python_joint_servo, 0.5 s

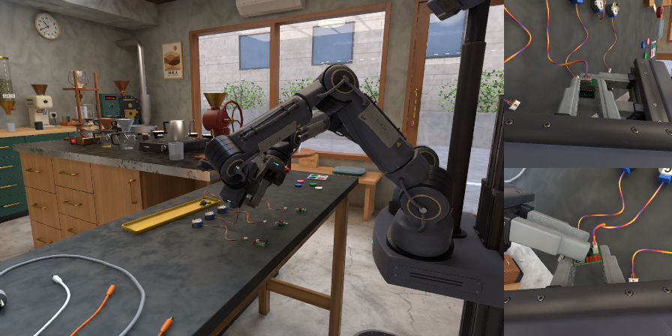R joints -20 66 47 73 122 -40 46, 479 290 79, 20 63 -75, 54 -71 -45, 31. L joints -8 42 -62 80 60 100 116, 491 303 95, 12 -77 -63, -20 -64 74, 21. Torso joints 429. Camera 148 1040 349, 40 -89 -21, -91 -41 0
right.servo_j([-0.350, 1.154, 0.827, 1.268, 2.130, -0.694, 0.811])
right.gripper.move(0.031)
left.servo_j([-0.138, 0.731, -1.082, 1.401, 1.049, 1.749, 2.020])
left.gripper.move(0.021)
torso.move(0.429)

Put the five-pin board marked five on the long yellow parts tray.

right.servo_j([-0.353, 1.156, 0.828, 1.263, 2.132, -0.698, 0.809])
right.gripper.move(0.042)
left.servo_j([-0.142, 0.731, -1.082, 1.404, 1.049, 1.747, 2.021])
left.gripper.move(0.011)
